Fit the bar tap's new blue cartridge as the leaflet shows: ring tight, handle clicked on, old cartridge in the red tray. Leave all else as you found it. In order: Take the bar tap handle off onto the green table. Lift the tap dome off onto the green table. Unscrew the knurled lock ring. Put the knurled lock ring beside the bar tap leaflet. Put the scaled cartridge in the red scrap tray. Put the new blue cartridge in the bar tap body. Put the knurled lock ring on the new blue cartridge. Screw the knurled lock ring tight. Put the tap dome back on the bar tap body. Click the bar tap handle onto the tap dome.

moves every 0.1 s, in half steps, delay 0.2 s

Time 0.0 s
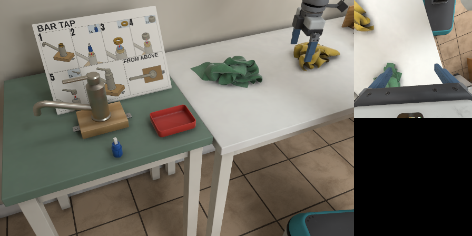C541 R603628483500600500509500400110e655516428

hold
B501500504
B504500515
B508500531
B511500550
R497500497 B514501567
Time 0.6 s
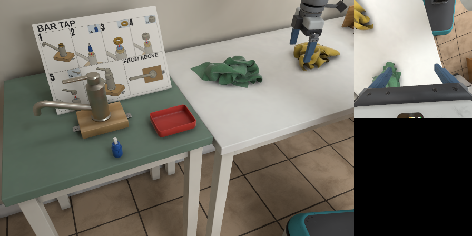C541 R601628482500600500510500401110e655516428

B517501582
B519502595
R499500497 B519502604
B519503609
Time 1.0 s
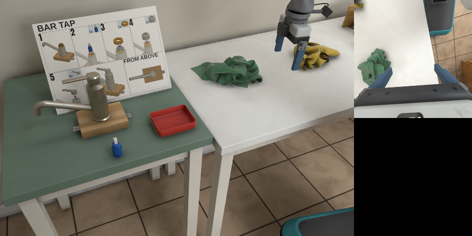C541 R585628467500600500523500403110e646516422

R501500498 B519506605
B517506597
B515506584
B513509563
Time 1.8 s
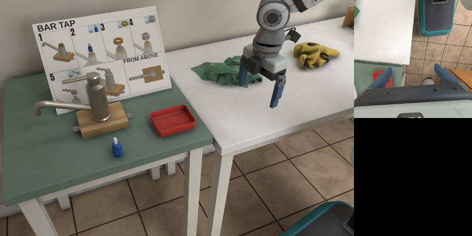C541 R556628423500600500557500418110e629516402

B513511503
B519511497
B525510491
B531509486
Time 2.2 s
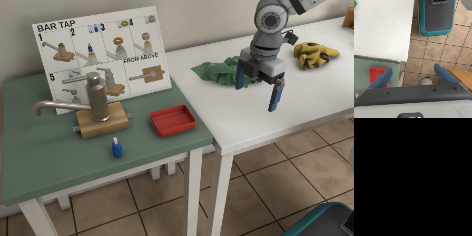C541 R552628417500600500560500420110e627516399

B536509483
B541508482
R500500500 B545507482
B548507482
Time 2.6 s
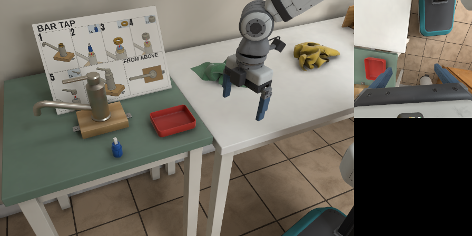C541 R542628408500600500561500421110e617516391

B551506481
B554505481
B556504481
B557504481
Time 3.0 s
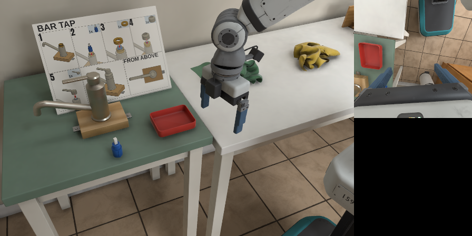C541 R526628396500600500561500421110e602516379

B558503481
B557502480
B556501480
B554500480
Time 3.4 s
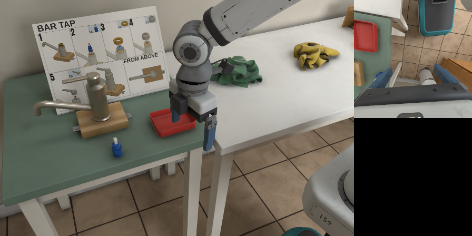C541 R507628382500600500561500421110e583516365

B552500481
B549499482
B546498483
B541498485
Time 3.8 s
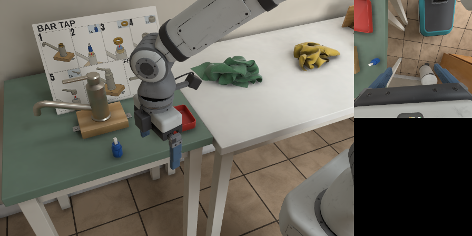C541 R489628369500600500560500420110e565516352

B536497488
B532497489
B527497492
B521496495
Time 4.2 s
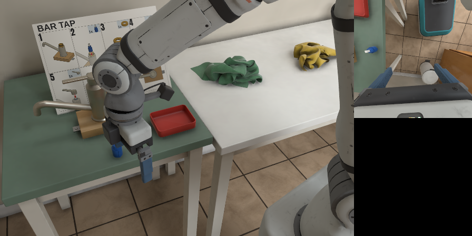C541 R476628361500600500559500419110e551516342

B515496497
B509496499
B504496499
B502496494
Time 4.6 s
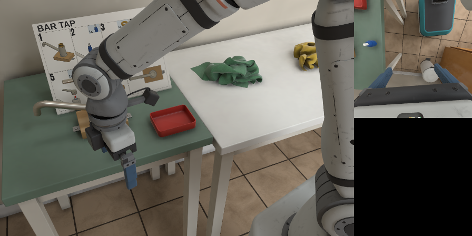C541 R470628358500600500558500418110e543516337

B503496483
B505496469
R499500502 B508495456
R500500503 B510495443
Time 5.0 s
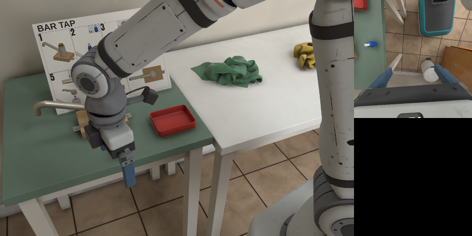C541 R469628360500600500556500417110e542516337

B513495431
B513495423
R502500501 B515494414
B515493408
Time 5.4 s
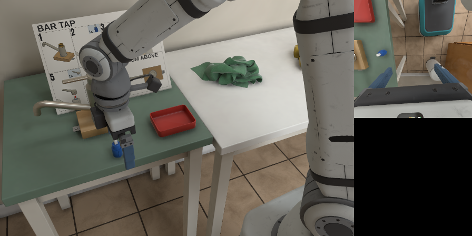C541 R470628374500600500544500410110e539516340

B516493404
B515493399
R504498501 B517491399
B518489405
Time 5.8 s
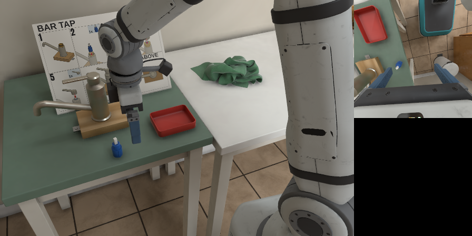C541 R475628394500600500523500403110e535516346

B515491412
B512491415
B513487429
R494506506 B511487438
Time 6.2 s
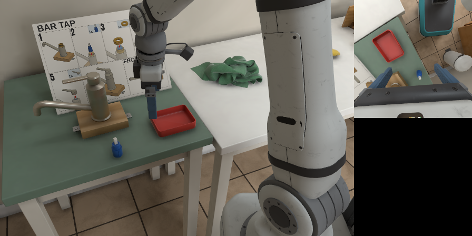C541 R488628415500600500498500400110e533516354

R500498496 B509487444
B510484458
B509483472
R496504500 B506485485
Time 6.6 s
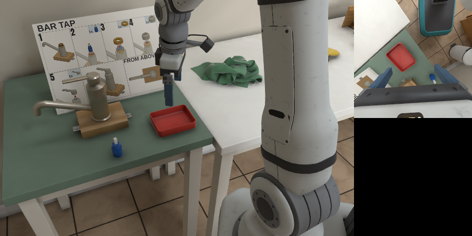C541 R499627427500600500482500402110e534516360

R501496492
hold
hold
hold
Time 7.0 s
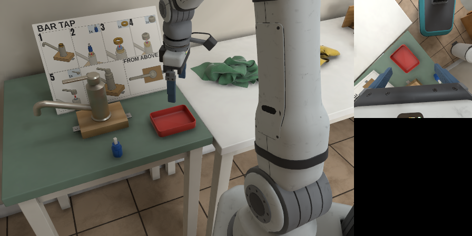C541 R500628430500600500478500402110e533516362

hold
hold
B500500500 E494502
E472508
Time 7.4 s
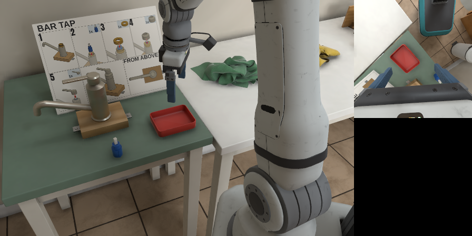C541 R500628430500600500478500402110e533516362

E440518
E406528
E381535
E370539
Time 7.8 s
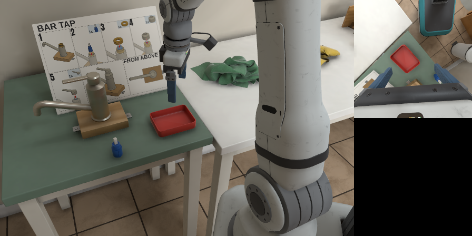C541 R500628430500600500478500402110e534516361

E375537
E397531
E431520
hold
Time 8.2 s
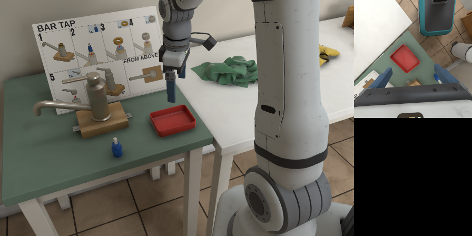C541 R500628430500600500478500402110e533516362

hold
hold
hold
hold
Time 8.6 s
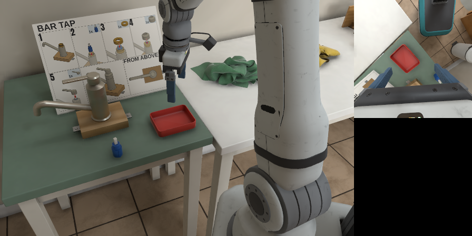C541 R500628430500600500478500402110e533516362

hold
R481496504500498500465
R459492511500494500500
R434488516500486500500
R416486521500476500500
R402484523500470500500
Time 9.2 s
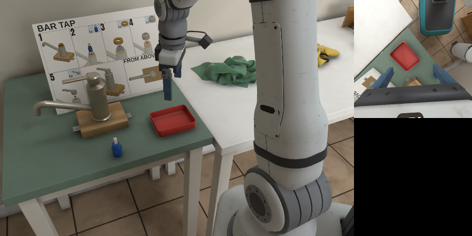C541 R496627431500600500480500402099e532517363

R397484524500466500500
R397482524500464500500
R399480524500466500500
R398482526500466500500
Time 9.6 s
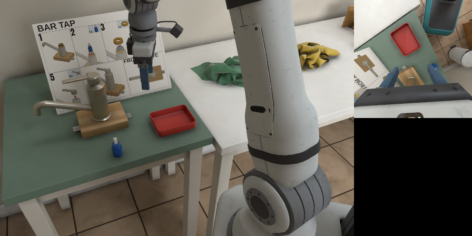C541 R477624436501600500500500400075e523521369

R398482526500466500500
R402484523500468500500
R413486521500474500500
R434488516500484500500
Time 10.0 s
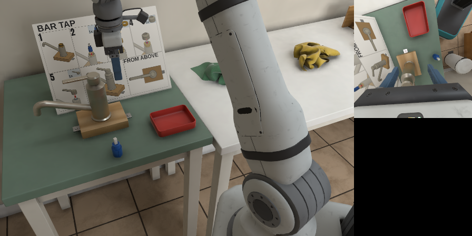C541 R455620441502600500526500403075e511528375

R457492510
R479496505501498503500
hold
hold
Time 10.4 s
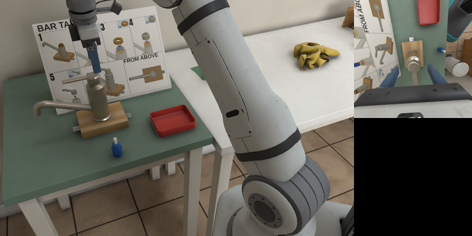C541 R440617445502600500538499407075e502536380

hold
hold
R497516493500500500482
R493534488500498500500
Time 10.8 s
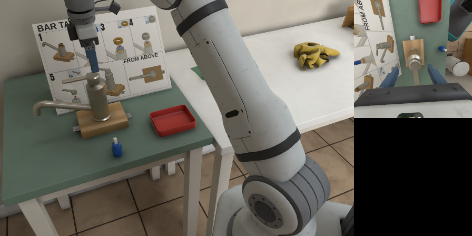C541 R439617445501600500538500408075e501536380

R493546488499498502500
R497546493501498503500
R501540498
R500532500
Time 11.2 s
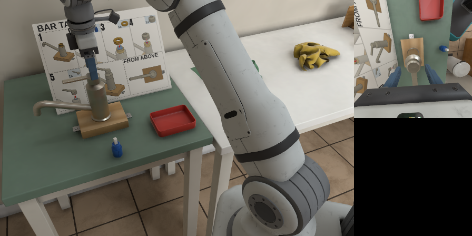C541 R438625443501600500539500408058e500537380

R500520500
hold
hold
R500498500500500500470
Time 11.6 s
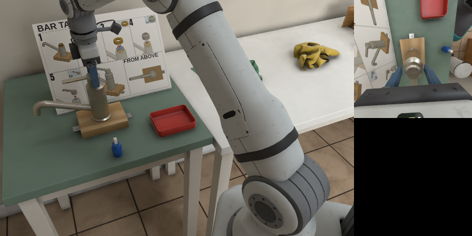C541 R438630443500600500540500408057e499538381

hold
hold
hold
hold
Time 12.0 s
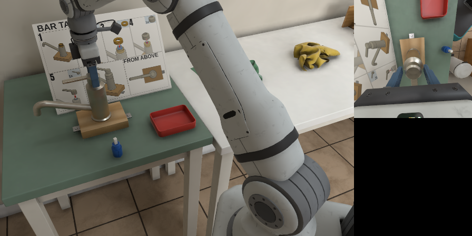C541 R438630443500600500540500408049e499538381

R500500500
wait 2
R500482500
R498464499
R498458492
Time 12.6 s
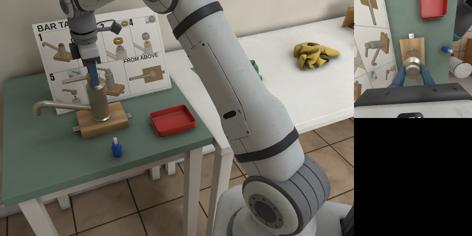C541 R438630443500600500540500408039e499538381

R496470481500504500500
R490484457500514500500
R486498435500528500500
R483526421500542500500
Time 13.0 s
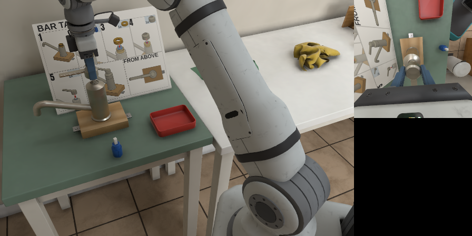C541 R438624441500600500539500408039e501536379

R483554418498552499500
R484576424497556501500
R486586435499558502500
R490594447500558500500
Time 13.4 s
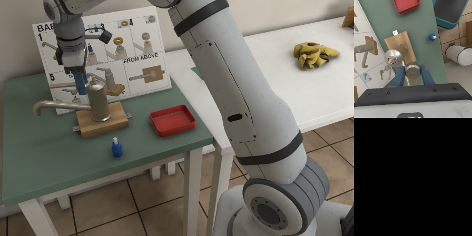C541 R434629426501600501511501401039e500532372

R490600457500558500500
R492602466500556500500
R495600472500552500500
R498586482500536500500
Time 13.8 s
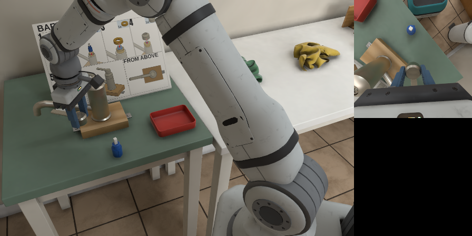C541 R432649414501600500469500405039e493536370

R498568492499518502500
R501546498501506503500
R502530501502502501518
R500512500
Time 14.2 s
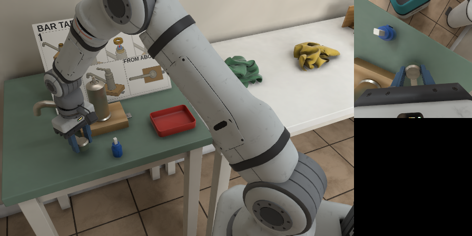C541 R431667410501600500444500417039e486544373

hold
hold
hold
hold
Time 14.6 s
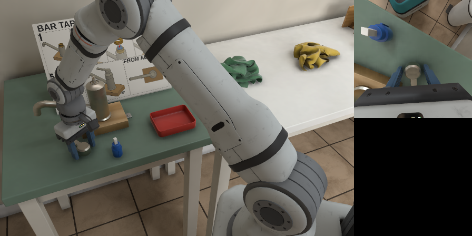C541 R431671410500600501444501417057e484546374

R500480500
R500454500500502500500
R501426503500512500500
R503408507500526500516
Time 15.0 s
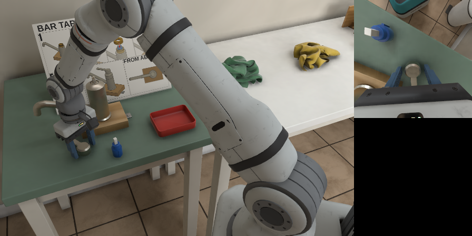C541 R431669410500600501444501417057e485545374

R505398518500544500500
R507396529500560500500
R510400546500566500500
R514410558498566499500
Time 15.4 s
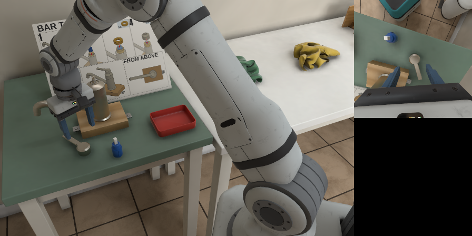C541 R431649412500600501425501433072e492536370

R517426574497566501500
R518444587500566500500
R521472591500560500500
R520494586500548500500
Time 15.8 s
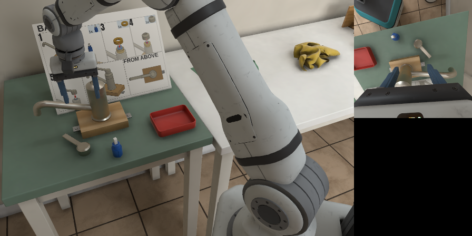C541 R435631426500600500403500477073e499533372

R514512565500530500500
R508522539502514501500
R503532517
R502540504
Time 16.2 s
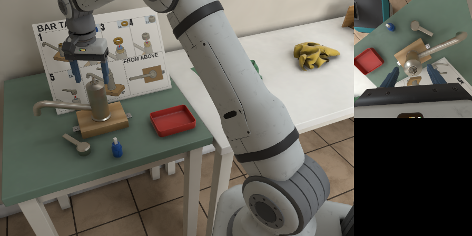C541 R438631442500600500400500507073e499537380

R500540500
R498530499501500498470
R500516500
R500506500500500500500
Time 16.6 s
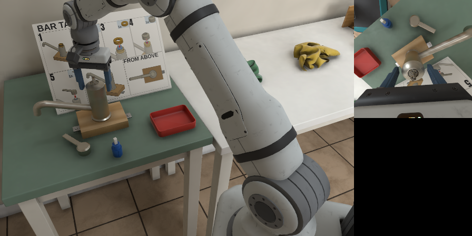C541 R438638443500600500400500508073e498540383

hold
hold
hold
hold
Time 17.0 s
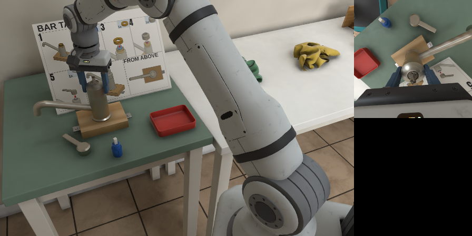C541 R438640443500600500400500508055e497541383

hold
R501478498
R501458498
R500444500
R500442500
R498450499
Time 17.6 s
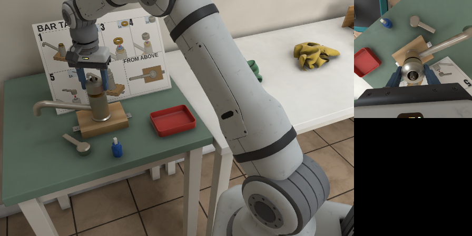C541 R438636443500600500400500508055e498540382

R497460493
R486474478500504500500
R474484460500510500500
R459504439500524500500
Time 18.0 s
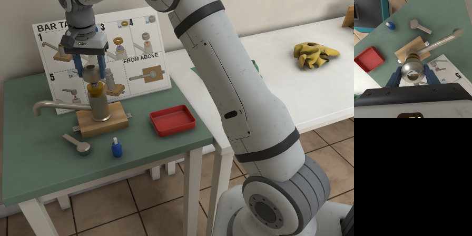C541 R438625443500600500400500508055e500537380

R449522425500538500500
R444542421500546500500
R448556424499548502500
R452568429499550502500
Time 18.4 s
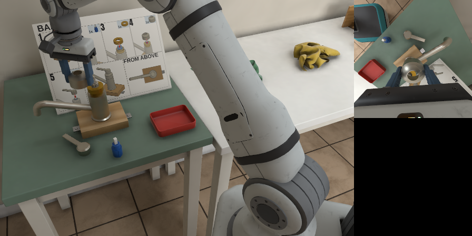C541 R430626431500600501403500525055e497536374

R457576435500550500500
R460584442500550500500
R464592449499550502500
R470594458499550502500
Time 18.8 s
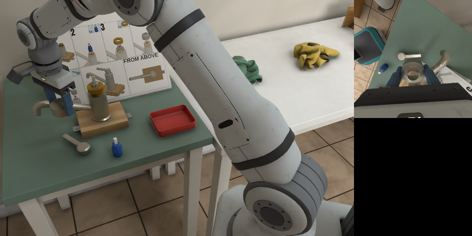C541 R419640416501600501418500558055e489539370

R476592464500544500500
R485582476500530500500
R492568487500514500500
R498546496499506502500
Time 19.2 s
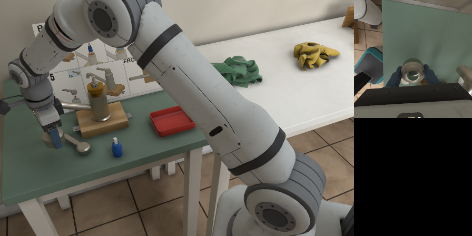C541 R413660406501600500444500583055e479548370

R499528497501502503518
R501512498
hold
hold
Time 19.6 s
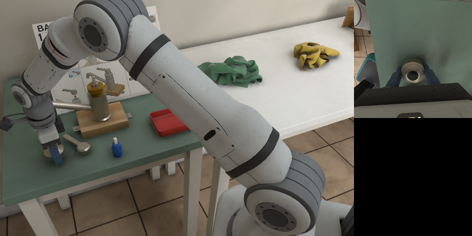C541 R411671404500600500450500586056e475553371

hold
hold
R500480500
R502458501
